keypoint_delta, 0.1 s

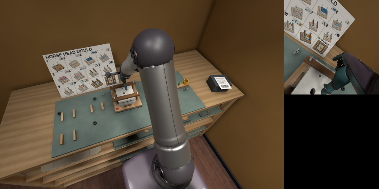R -119 631 602, 1 100 0, -31 0 95, 72, tips 15 -12 123, 16 105 124, 6 44 76, -10 40 66, -21 39 60. Base. Camera 751, 0 78 62, 100 0 0

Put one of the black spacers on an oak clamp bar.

R503498501496500510499499488t500515501i499489501m500500499r500500500l500500500 B500500500
